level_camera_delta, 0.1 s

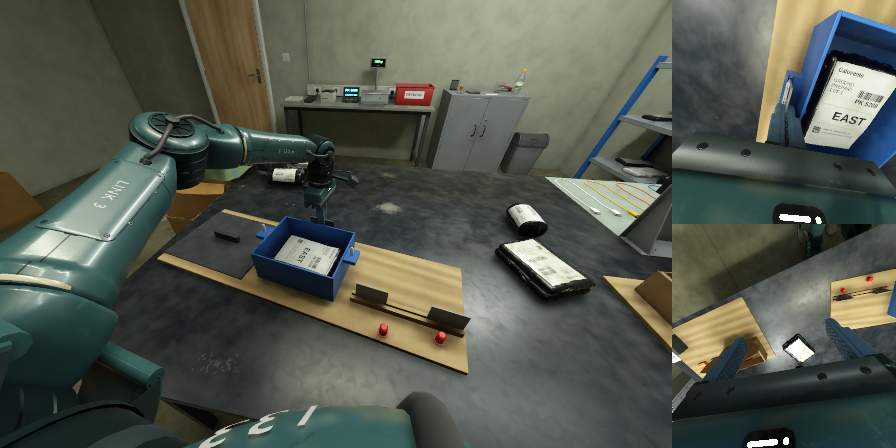R 460 24 70, 0 100 0, -95 0 33, 110. L -41 400 533, 0 100 0, -35 0 -94, 2. Base. Head 19 38. Camera 503, 0 61 79, 100 0 0

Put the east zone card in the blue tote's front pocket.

R500500500 L500509500500500500499 B500500500
